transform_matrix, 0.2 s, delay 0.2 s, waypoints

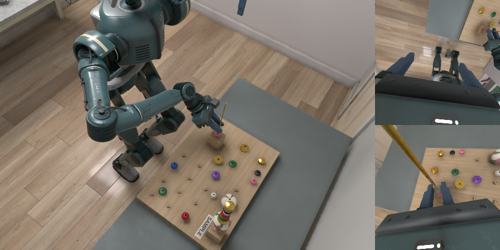R 514 -93 152, 66 25 -71, 35 -94 -1, 20. L 391 214 456, 0 0 -100, 0 -100 0, 110. Base. Camera 741 -745 1118, -28 50 -82, 82 57 7
right matrix: 0.669 0.346 0.658 0.514 0.243 -0.938 0.246 -0.093 0.702 -0.005 -0.712 0.152; gripper: 0.020
left matrix: 1.000 0.001 0.000 0.391 0.001 -1.000 -0.001 0.214 0.000 0.001 -1.000 0.456; gripper: 0.110
base: 0.000 0.000 0.000

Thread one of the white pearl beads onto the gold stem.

right matrix: 0.671 0.336 0.661 0.514 0.236 -0.942 0.239 -0.093 0.703 -0.005 -0.711 0.126; gripper: 0.029
